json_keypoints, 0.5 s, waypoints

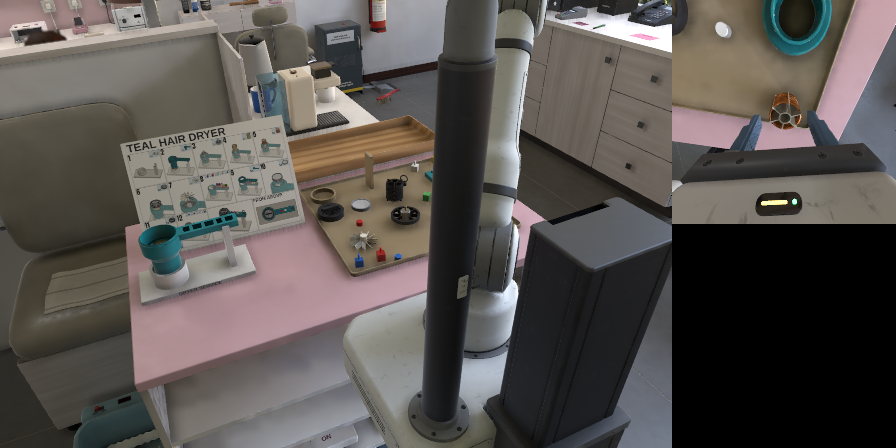R 417 -326 79, -1 1 -100, 24 -97 -1, 66. Base. Camera -456 427 771, 78 -28 -56, -38 -92 -6
{"arm": {"points": [418.2, -327.4, 199.5, 406.7, -284.9, 79.9, 427.6, -368.0, 79.1]}, "base": [0.0, 0.0, 0.000]}

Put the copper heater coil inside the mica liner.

{"arm": {"points": [417.4, -329.7, 188.8, 409.6, -301.1, 69.1, 423.6, -357.1, 68.6]}}
